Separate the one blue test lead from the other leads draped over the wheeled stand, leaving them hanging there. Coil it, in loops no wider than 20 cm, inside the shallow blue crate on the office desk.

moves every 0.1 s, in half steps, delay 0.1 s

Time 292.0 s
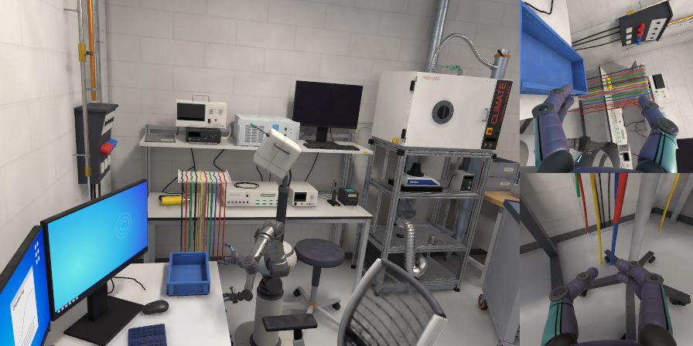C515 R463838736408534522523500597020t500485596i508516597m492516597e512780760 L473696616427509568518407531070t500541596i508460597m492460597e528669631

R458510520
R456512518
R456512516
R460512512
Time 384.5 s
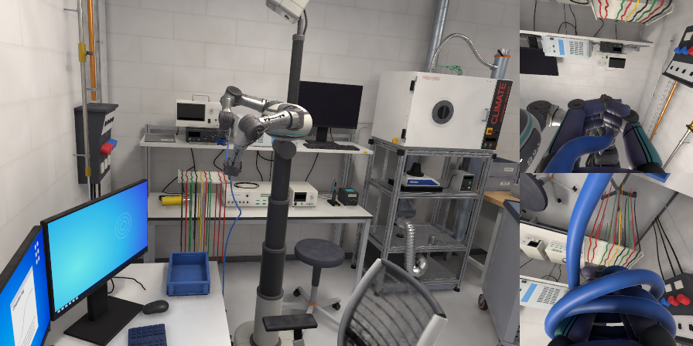C515 R458586692489586549415517451000t500523579i508482587m492484588e465526721 L467600666479504598402501479000t500484572i508512569m492512569e495549606

hold
hold
hold
hold
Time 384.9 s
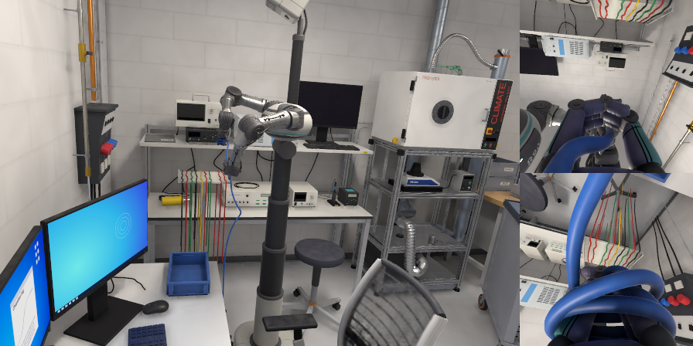C515 R458586692489586549415517451000t500523580i508482587m492483588e465526721 L467600666479503598402501479000t500483572i508512569m492512569e495549606

hold
Rt500503496
hold
Rt500502498
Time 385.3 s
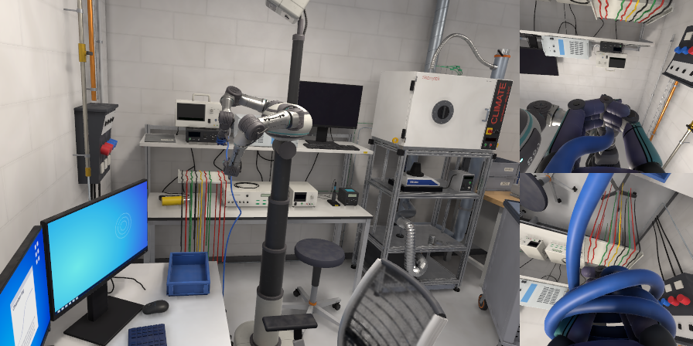C515 R458586692489586549415517451000t500523579i508482587m492483588e465526721 L467600666479503598402501479000t500483572i508512569m492512569e495549606

hold
hold
Rt500502497
hold
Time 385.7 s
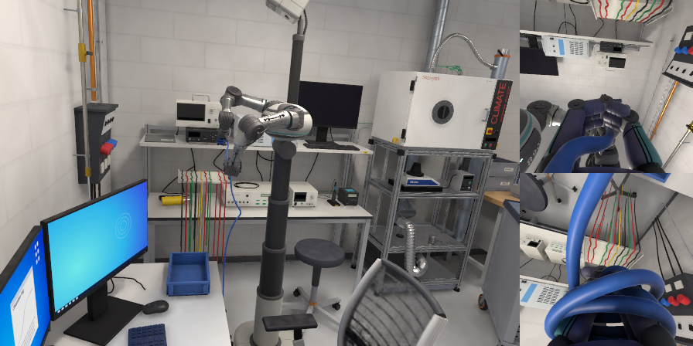C515 R458586692489586549415517451000t500523580i508482587m492483588e465526721 L467600666479503598402501479000t500484572i508512569m492512569e495549606

hold
hold
hold
Rt500502498
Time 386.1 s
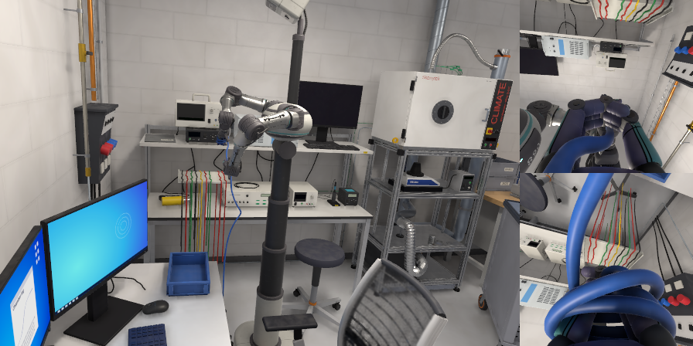C515 R458586692489586549415517451000t500523579i508482587m492483588e465526721 L467600666479503598402501479000t500484572i508512569m492512569e495549606

hold
hold
hold
hold
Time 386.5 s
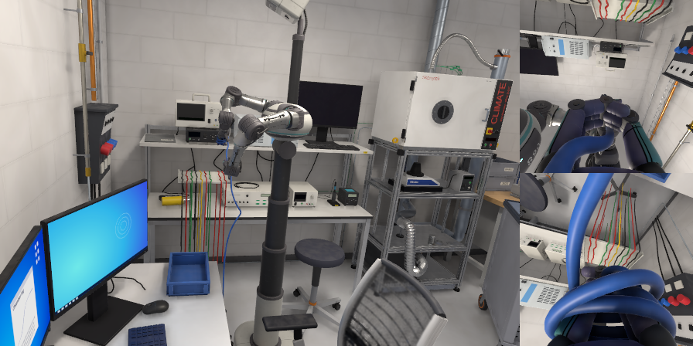C515 R458586692489586549415517451000t500523580i508482587m492483588e465526721 L467600666479503598402501479000t500483572i508512569m492512569e495549606

hold
Rt500503496
hold
hold
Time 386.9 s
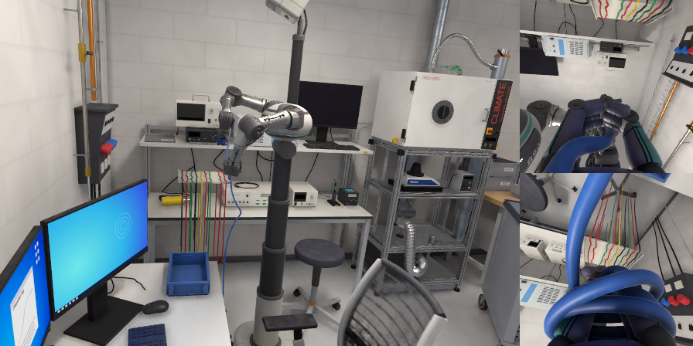C515 R458586692489586549415517451000t500523580i508482587m492483588e465526721 L467600666479503598402501479000t500484572i508512569m492512569e495549606

Rt500502498
hold
hold
Rt500502497
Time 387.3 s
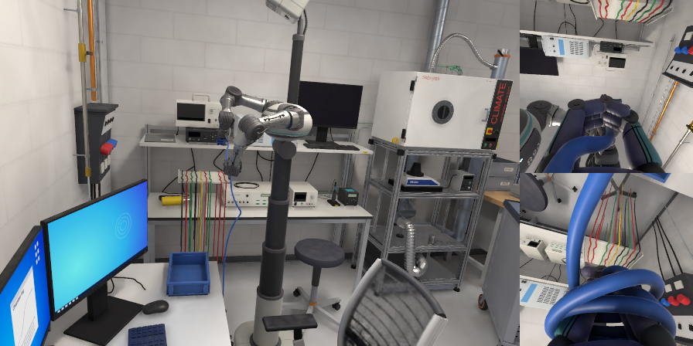C515 R458586692489586549415517451000t500523580i508482587m492483588e465526721 L467600666479503598402501479000t500483572i508512569m492512569e495549606

hold
hold
hold
hold
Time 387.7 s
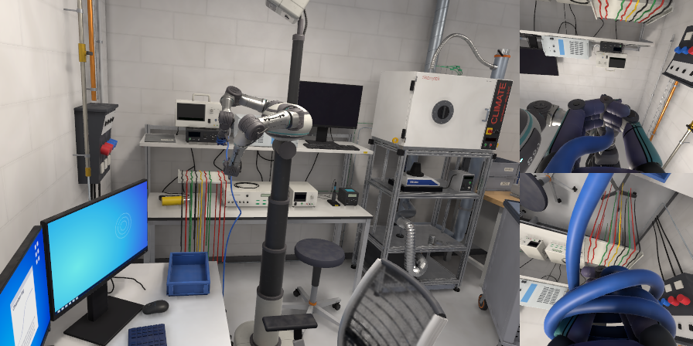C515 R458586692489586549415517451000t500523580i508482587m492483588e465526721 L467600666479503598402501479000t500483572i508512569m492512569e495549606

Rt500502498
hold
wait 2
Rt500502497
R502498502
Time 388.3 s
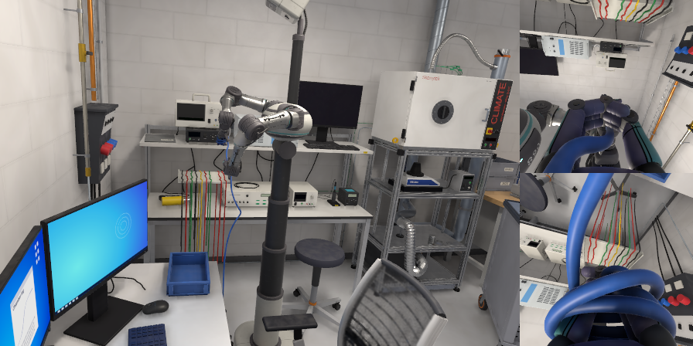C515 R458586692489586549415517451000t500523580i508482587m492483588e465526721 L467600666479503598402501479000t500484572i508512569m492512569e495549606

R516498510500516498500 L502498502
R536498518500538494500 L502496508498502502500
R568496518502562494500 L502496512
R600492514504584498500t500502498 L502496516
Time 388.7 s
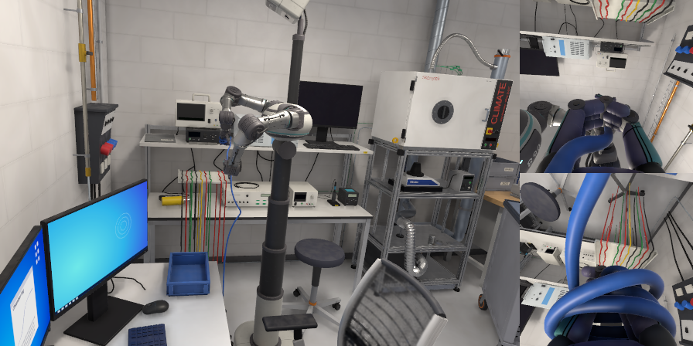C515 R464586694501586550407519469000t500523579i508482587m492483588e465526723 L468600667480504598402500480000t500483572i508512569m492512569e495549606

R616484496508602496500 L502494518498500500500
R620478474512612492500 L500494518
R604472452514612486500 L500494520498500500500
R582466436514610478500 L502494522496500498500
